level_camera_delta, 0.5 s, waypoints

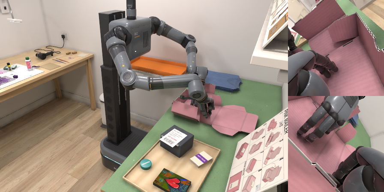R 357 679 1007, 26 95 -18, 57 0 82, 0, tips 17 37 123, 24 52 124, 6 52 124, -13 40 61. L 326 723 1176, 1 100 -2, 29 2 96, 87, tips 17 5 123, 28 -99 125, 6 -98 125, -13 -40 67. Base. Camera 741, 0 49 87, 100 -1 0

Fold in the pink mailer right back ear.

R476491515477500470500t502517494i499491496m500493495r500501496 L501512502504499500502t500499500i500500500m500493500r500500499 B500500500
